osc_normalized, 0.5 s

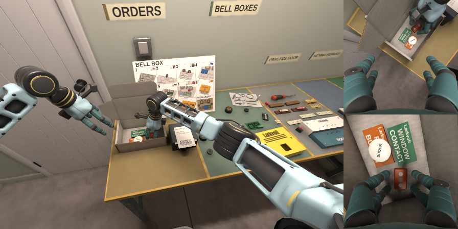R 560 15 885, 5 19 -98, 97 -24 0, 43, tips 19 -29 131, 19 30 131, -19 29 131, -19 -29 131. L 526 205 1060, 21 -28 -94, -81 -59 0, 104, tips 19 60 131, 19 -60 131, -19 -60 131, -19 60 131. Base. Head -10 46. Camera 134 -12 1452, 69 -12 -72, -17 -99 0

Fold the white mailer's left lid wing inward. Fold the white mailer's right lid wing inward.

[0.001, 0.002, 0.083, 0.000, 0.000, 0.000, 0.23, 0.000, 0.000, 0.000, 0.000, 0.000, 0.000, 0.000, 0.000, 0.000, 0.000, 0.000, 0.000, 0.019, -0.001, 0.020, 0.010, -0.014, -0.028, -0.60, 0.000, -0.068, -0.003, 0.000, 0.078, -0.002, 0.000, 0.070, -0.002, 0.000, -0.069, -0.002, 0.000, 0.000, 0.000, 0.000, 0.000]
